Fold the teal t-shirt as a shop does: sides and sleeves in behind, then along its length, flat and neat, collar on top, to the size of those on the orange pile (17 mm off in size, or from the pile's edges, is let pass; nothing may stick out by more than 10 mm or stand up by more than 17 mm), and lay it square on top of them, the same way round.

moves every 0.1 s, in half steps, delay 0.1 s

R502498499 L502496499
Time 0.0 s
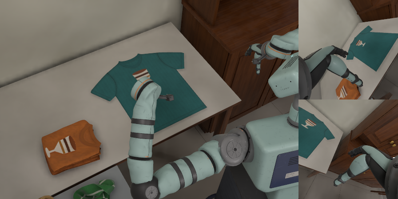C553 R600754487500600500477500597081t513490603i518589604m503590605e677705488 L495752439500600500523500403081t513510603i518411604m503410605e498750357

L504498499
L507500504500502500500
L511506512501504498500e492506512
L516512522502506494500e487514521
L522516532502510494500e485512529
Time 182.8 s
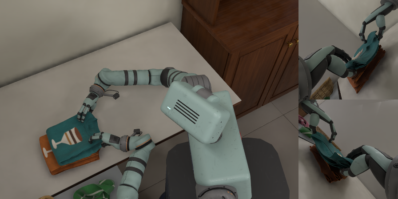C553 R433814461466571438467429438030t513518604i518560605m503561605e524807513 L447814432430570510570571491029t513481604i518440605m504438605e482792352

Rt500501500i500498500m500498500 L502498499
R501498496498500501500t500504500i500495500m500495500 L501498496t500498501i500503501m500506501
L501498496499498502500t500497500i500504500
R501496498t500506500i500495500m500494500 Lt500494500i500505500m500505500
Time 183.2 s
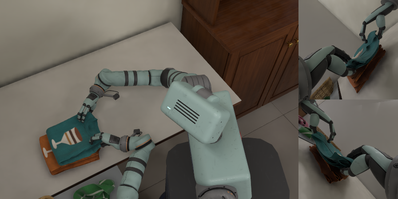C553 R432814460466570437467428439021t513522604i518555605m503556605e524807512 L447814432429570509569571491019t513477604i518446605m504445606e483793352

R501496498500502500500t500504500i500495500 Lt500496500i500506500m500505500
Rt500503500i500495500m500495500 L501498496t500496500i500505500m500505500
Rt500504500i500495500m500495500 Lt500496500i500506500m500505500
Ri500495500m500495500 L501496496501500502500t500496500i500506500m500506500
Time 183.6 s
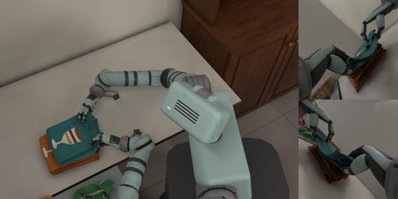C553 R432814460466570437466428439012t513526604i518550605m503551605e524808512 L447814432429570509569571491010t513473605i518451606m504450606e483793352

Rt500504500i500495500m500495500 Lt500495500i500506500m500506500
Rt500505500i500494500m500495500 Lt500495500i500507499m500506500
Rt499506500i500493500m500494500 Lt500493500i500509498m500507499
Rt500507499i500492498m500494499 Lt500497499m500508499
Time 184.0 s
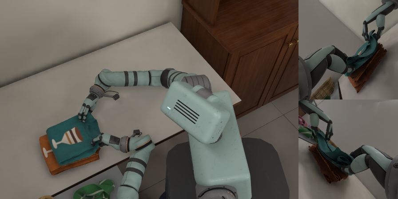C553 R432814460466570437466428439007t513527606i518546607m503547607e524808512 L447814432428569509569572491005t513473606i519455606m504455607e483793352

R501496496t500503499i500491497m500493499 L502498499t500493498i499505498m500504498
Ri500496499m500492499 Lt500487496i498508497m500505497
Lt501482495i498511496m500506496
Rt500514497i499495498m500497498 Lt501480494i498513495
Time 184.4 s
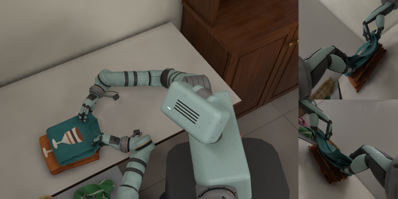C553 R432814460466570437466428439007t513523606i519543606m503542607e524808512 L447814432428569509569572491004t513472606i518456606m503456607e483793352

Rt501519495i498491496m501497496
Rt501522494i498488495m501496496
Ri498488495
hold
hold
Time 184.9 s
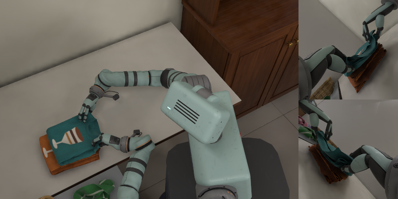C553 R432814460466570437466428439005t513526606i517544606m503545606e524808512 L447814432428569509569572491004t511472606i515456606m503456607e483793352

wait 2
L501496496
R501496498499502502500 L499496496500498500500
R497496495498502501500 L497498495499498502500
R495498494498502501500 L496498493501498504500
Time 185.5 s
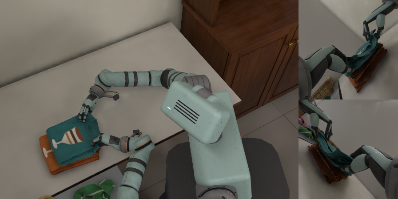C553 R431814460465569437466427440005t513526606i517544606m503545606e524808511 L447814431428568508568573492004t511472606i515456606m503456607e483793352

R493498494498502501500 L495498490501498504500
R494498492498502501500 L493498489501498504500
R494498492498502501500 L493498489501498504500
R494498492497502503500 L492498491501498504500
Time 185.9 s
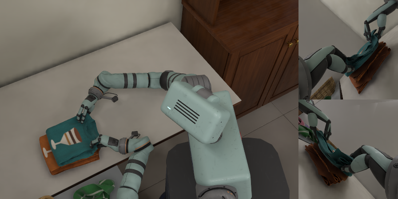C553 R430814459463567436466426442005t513526606i517544606m503545606e523809510 L445814430426566508566575493004t511472606i515456606m503456607e483793351

R495496494 L494498492501498504500
R495496494499502502500 L496498493
L496498493499498502500
R499496496
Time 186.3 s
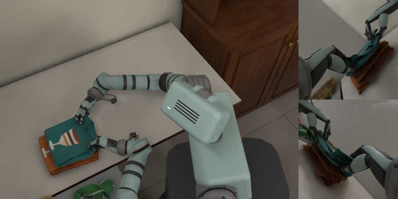C553 R429814458462566435466425443005t513526606i517544606m503545606e523810509 L443814428424565507564576494004t511472606i515456606m503456607e483793350

hold
hold
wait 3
Re497482516
Re496462534
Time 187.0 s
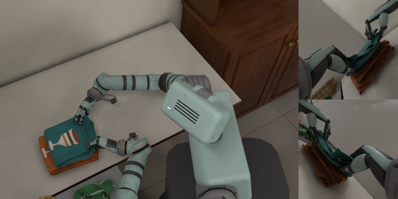C553 R428814457461566435466425443005t513526606i517544606m503545606e522809510 L443814428424565507564576494004t511472606i515456606m503456607e483793350

Re493456536
Re493464525
hold
hold
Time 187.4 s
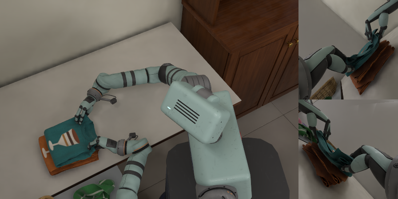C553 R428814458461566436466425443005t513526606i517544606m503545606e522802516 L443814428424565507564576494004t511472606i515456606m503456607e483793350

hold
hold
R501496498 L501498496
R499496498 L499498496
R497496495e495512490 L497496495
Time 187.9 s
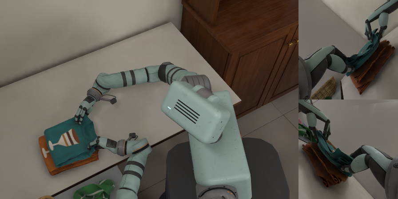C553 R428814457461566435466425443005t513526606i517544606m503545606e521802516 L443814428424565507564576494004t511472606i515456606m503456607e483793350

R495498494500502500500e494516486 L495496494
R493498494e492514485 L493498494502498501500
R492496493e489512486 L494498492
R492496493e489512486 L494496492
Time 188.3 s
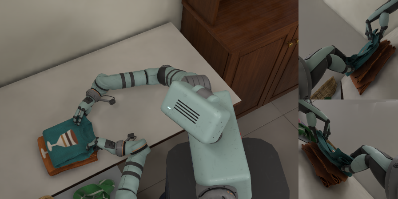C553 R426814456461566436466425444005t512526606i517544606m503545606e520805513 L441814427424564507564576495004t511472606i515456606m503456607e482793349

R492496491499502502500 L494496492
R492496493 L494496492499498502500
R493496494 L496498493
R497496495 L497498495e496490501
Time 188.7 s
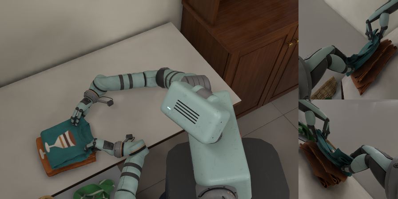C553 R424814455460565436466424444005t512526606i517544606m503545606e519806511 L440814426423564506564577496004t511472606i515456606m503456607e482793348

R499496496
hold
hold
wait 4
R502498499501500498500 L502498499501500498500
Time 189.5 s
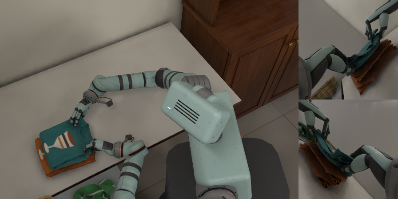C553 R424814455460565436466424444005t512526606i517544606m503545606e518806511 L440814426423564506564577496004t511472606i515456606m503456607e481791348

R504498501 L504498499
R506498502502500499500 L504498499499500498500
L504498499
R504498499 L504498499
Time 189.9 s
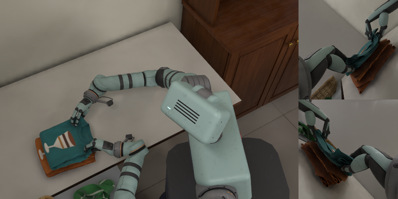C553 R424814455461567436465425443005t512526606i517544606m503545606e519805512 L440815426424565505565576495004t511472606i515456606m503456607e481792349

hold
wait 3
R501494498t501515495i500491496m500495497 L501496498t502485495i502510496m501505497
R501494496t501508498i501500499m500501499 L501494498t502493498i502501499m501498498
R500494494t500506499i501503500m500502499 L498494499t501495498i502499499
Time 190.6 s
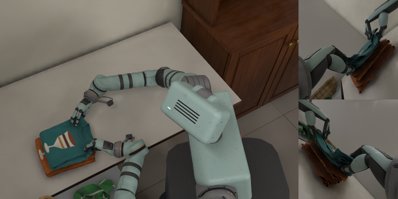C553 R424814455461567437465426443007t513527606i518546606m503547606e519805512 L440814426424565505565576495005t512471605i517454606m503453606e481792349

R500492494t500499499i500508499m500507499 L496494499501500498500t501501499i501493499m501494499
R500492494t500503499i500503499m500502499 L496492499t500499499i501498499m500498499
R498492493502502501500t500497498i499507498m500506498 L496492499t500504499i500493498m500493499
R498492493t500499498i500503499m500502499 L496492499t500503499i500497499m500497500
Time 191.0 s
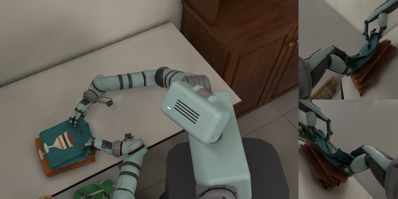C553 R424813454461567437464426443011t513528605i518552605m503551605e518805512 L439814426425566506566575495010t513472604i518449605m503449605e481791349

R500492494t500492499i500507500m500506500 L497492497t500509499i500493500m500493500
R500492494501500498500t500495500i500503501m500503501 L497492497t500504500i500497501m500497500
R500492494t500491501i500507501m500508501 L498492499t500508501i500492501m500492500
Rt500496501i500503500m500504500 L498492499501500498500t500503501i500497501m500496501
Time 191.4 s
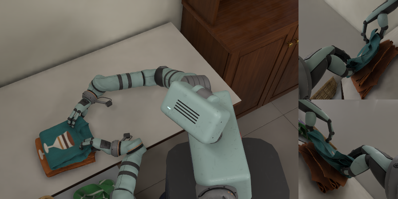C553 R423813453461568438464426443024t513521604i518558605m503557605e517804512 L438813426425566506566575495024t512479604i518443605m503443605e481790348

R501494496502500501500t500493501i500507500m500508500 Lt500508500i500492500m500492500
Rt500498500i500502500m500502500 Lt500502500i500498500m500499500
R504494499t500494500i500506500m500506500 L504496499t500506500i500494500m500494500
R506496500t500499500i500501500m500501500 L506496500t500502500i500498500m500498500
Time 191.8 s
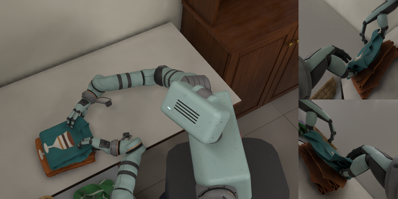C553 R423812453461568438464427442038t513514605i518564605m503565605e517803512 L438812426426567506567574495037t512485604i518436606m503436605e480790348

R510496503502500499500t500495500i500505500m500505500 L508496502t500505500i500495500m500494500
R511496503t500498500i500502500m500502500 L511496503499502498500t500502500i500499500m500499500
R515496507t500497500i500503500m500503500 L515498505t500503500i500497500m500497500
R517496507 L515498505500502500500
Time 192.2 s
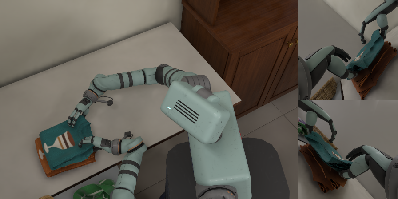C553 R425812454461569439463428442043t513512605i518567605m503567605e519803514 L440812427427568506567574494042t512488604i518433606m503433605e481790349

R517496507502498499500t500498500i500502500 L517496507500504500500t501502500
R518498510i500501500 L520496508501504498500e498496506
R520498510 L520498508501504498500
R520496510502500499500m500501500 L520498508500504500500t500501500i500499500m500499500
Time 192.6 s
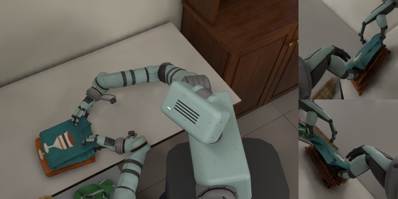C553 R430812457462570439463429440046t512510605i518569605m503568605e522802516 L444813430427568508568573492046t513490604i518432606m503431605e481791350

R520496510 L520496508500504500500
R520498510502500499500i500501500 L520496508501506498500
R518496510 L520498508
R517496512502500499500t500499500 L519498506501504498500t500501500
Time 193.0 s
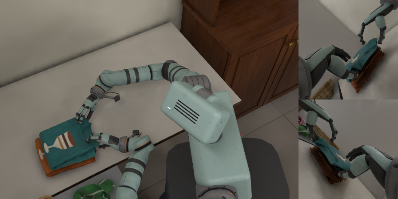C553 R433812459463571441462430439047t512510605i518569605m503569605e526800518 L447813432428569511568573490047t513490604i518431606m503431605e482792351

R517498513502500499500 L522498504499506498500
R519498514503500497500m500501500 L524498505499506496500i499499500m500499500
R518498516505500497500 L524498503499506496500e498496499
R520500518505500497500t500499500i500501500 L527498502499508496500i500499500e497494497
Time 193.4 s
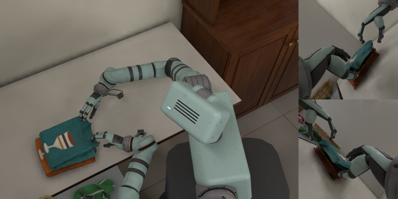C553 R437813463464574443461432438048t512509605i518569605m503570605e530798520 L452813433431571513570570487048t513491604i518430606m503430605e482792351

R518498518505500497500 L525498499500508494500e499498496
R516498517505500497500 L523500499500506494500e499502498
R511498512 L517500499499504496500
R508496509502500499500t500501500i500499500 L513496500499504498500
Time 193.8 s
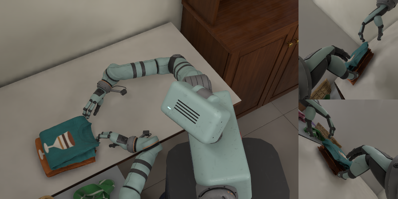C553 R440813467465576445460435436049t512509605i518570605m503570605e533796523 L457814433435574516572567483049t513491604i518430606m503430605e482793350

R502488507505502497500 L507486496499502496500m500501500
R501478504508504494500t500502500i500498500m500498500 L507478492498504491500t500498500i500502500m500502500
R498466508513506491500t500504500i500498500 L508466486496506486500t500496500m500501500
R497456511516508490500t500502500i500498500 L508456481495508482500t500498500m500502500e487476479
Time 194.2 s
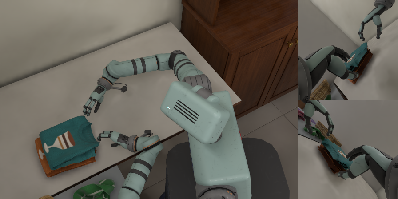C553 R439809469467581451455441433046t512510605i518568605m503569605e532789526 L459809432440578517576562479046t513490605i518431606m503431605e481792348

R495450511518510489500t500502500i500498500 L508452480494508479500t500498500i500501500m500501500e485472479
R495448509519510487500t500506499i500495499m500497499e479402523 L508450480492510479500t500494500i500504500m500503500
R494456507516508488500t500500499i500499500m501500500e477410514 L506456481493510481500t499500500i500501500m500501500
R490462499516506488500t500504500i500497500m500498500e474426505 L500462479493508481500t500496500i500503500m500502500
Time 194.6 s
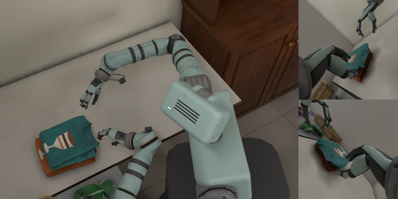C553 R438800472473589464445455429039t513515604i518565605m503567605e529768531 L460800428455588516582548470040t513486605i518434606m503433605e478786343

R481466494514506488500t500501500e465436498 L492466479493508481500t500499500i500503500m500502500
R473468492514508488500i500499500m500499500e457452491 L482468478493510481500t500498500i500502500m500501500
R461466490514508488500t500506500i500496500m500498500 L472468475491510481500t500494499i500505499m500503499
R454466486516508488500t500503500m500495500 L468468474491510481500t500497500i500504500m500505500
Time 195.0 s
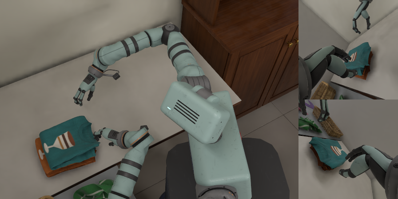C553 R430793471481596477437471428033t513518604i518562605m503565605e520757529 L456793422471595513586532460033t513482604i518438605m503436605e475778337

R452470486514508489500 L466472473491510483500t500498500i500503500m500501500
R450470485513506491500m501500500 L464472474493510483500t500494499i500505499m500502500
R454474486511506491500t500505499i500496499m500500499 L467476478494508486500t500499500i500501500m500503500
R462478487509506492500t500499500i499500500m500499500 L472480481495508488500t500498500i500502500m500502500
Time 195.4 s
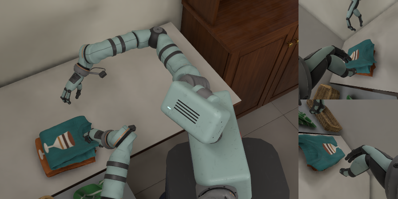C553 R420789469488598486432481429029t513519604i518559605m504563605e506758524 L449789418483598509586519454026t513479604i518442605m503439605e474772331

R474482490507504496500t500503500i500498500m500498500 L479484485497506491500t500502500i500499500
R483488493505502497500t500499501i500501501m500499501 L488488490497502495500t500499500i500501500
R493492496t500501500i500499500 Lt500501500i500499500m500501500
Rt500505499i500496499m500498500 L501496496500500500500
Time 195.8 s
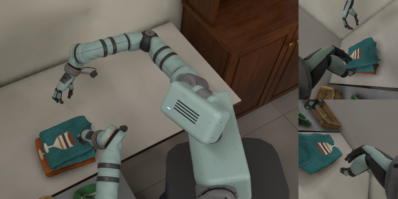C553 R416787468491599490430486430027t513520604i518559605m503561605e500758520 L446787416488599507586514451026t513479604i518442605m503440605e473769330

Rt500499500i500501500
Ri500502501 Lm500501500
Ri500503501 L502498499t500501500m500500501
R509500498499498502500i500501500 L506500502499498502500
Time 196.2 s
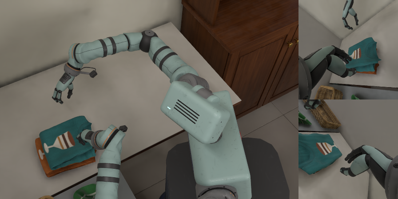C553 R416787467490599490430486430026t513520604i518559606m504559605e500758520 L446787416488599507586514451027t513480604i518441605m503441605e474770329

R518502501497498503500t500497500i500502499m500502500 L513502504501498504500t500502500i500498500m500498500
R527506506494496507500i500502500 L522506509503496509500
R537512509491494508500t500497500i500502500m500503500 L527512514507492512500t500503500i500497500m500497499
R545518511489490509500t500497500i500503500m500503500 L532518518508490515500t500503500i500497500
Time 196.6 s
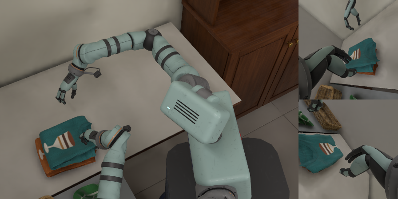C553 R421789469487598485433480429031t513518604i518561605m504561605e507758524 L449789418481598509587521455031t513482604i518439605m503439605e474772331

R547520512486490512500 L534520521507488517500t500503500i500497500m500497500
R547522512484490512500t500497500i500504500m500503500 L535522521507486517500t500504500i500497500m500497500
R547524512484488512500 L534526521509486519500m500497500
R539526510486488512500t500496500i500503500m500503500 L528526519508488521500t500504500i500497500m500497500
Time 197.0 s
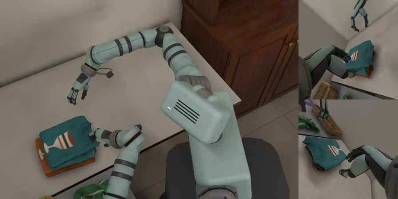C553 R431794471479594473442466426038t512515604i518565605m503565605e519760529 L456794423467594513587535465038t512486604i518435605m503435605e475779338

R531526507486490512500 L522524517509490519500
R522526504484492512500t500497500i500502500m500503500 L514524515507490519500i500497500m500498500
R512526502484492510500i500502500e514558496 L507526511505490518500t500502500m500498500
R506530495484492510500t500498500i500502500m500502500e505566489 L501530511507490519500i500498500m500498500
